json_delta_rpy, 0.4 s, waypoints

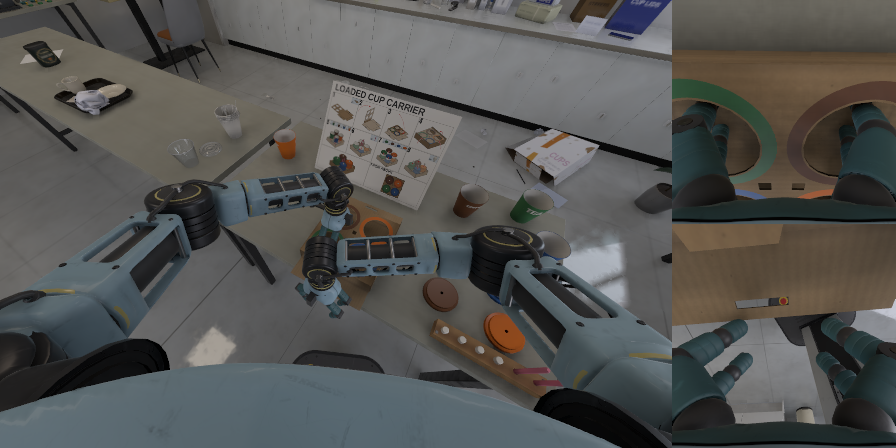R 286 59 10, -8 1 -100, -45 -89 3, 63, tips 18 -39 124, 19 40 124, -19 40 124, -19 -40 123. L 494 46 13, 0 0 -100, 92 -39 0, 112, tips 19 67 131, 19 -66 131, -19 -66 131, -19 67 131. Base. Head 6 56. Camera 118 9 632, 56 5 -83, 10 -100 0

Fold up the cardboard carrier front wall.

{"right": {"position": {"x": 8.0, "y": -5.3, "z": 6.3}, "rotation": {"roll": 7.5, "pitch": -5.6, "yaw": 2.0}, "thumb": {"thumb_x": 0.7, "thumb_y": -0.5, "thumb_z": -0.1}, "index": {"index_x": 0.0, "index_y": -0.2, "index_z": 0.1}, "middle": {"middle_x": 0.0, "middle_y": 0.2, "middle_z": 0.0}, "ring": {"ring_x": 0.0, "ring_y": -0.1, "ring_z": -0.1}}, "left": {"position": {"x": -1.4, "y": 0.5, "z": -11.4}, "rotation": {"roll": 0.1, "pitch": 0.1, "yaw": 0.0}, "grip": 0.91, "thumb": {"thumb_x": -0.1, "thumb_y": -3.8, "thumb_z": 1.7}, "index": {"index_x": 0.0, "index_y": 2.6, "index_z": 1.1}, "middle": {"middle_x": 0.0, "middle_y": 4.2, "middle_z": 1.6}, "ring": {"ring_x": 0.0, "ring_y": -3.9, "ring_z": 2.0}}, "base": {"forward": 0.2, "left": -0.1, "turn_left": 0.0}}
